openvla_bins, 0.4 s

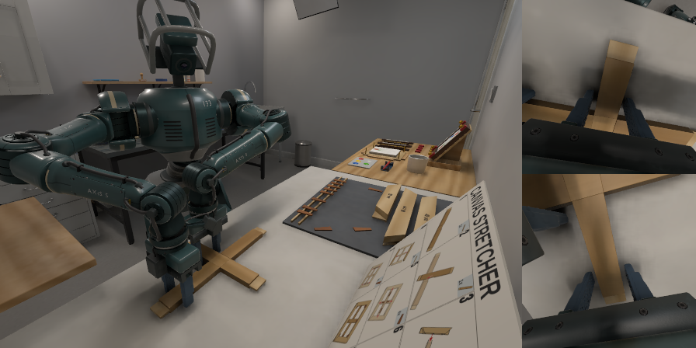R -171 246 506, 0 94 35, 81 21 -55, 50. L -136 203 622, 1 93 36, 59 -29 75, 50. Base. Camera 422, 0 -94 -35

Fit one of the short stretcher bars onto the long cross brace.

129 111 122 128 128 128 116 130 113 123 128 128 128 116 128 128 128
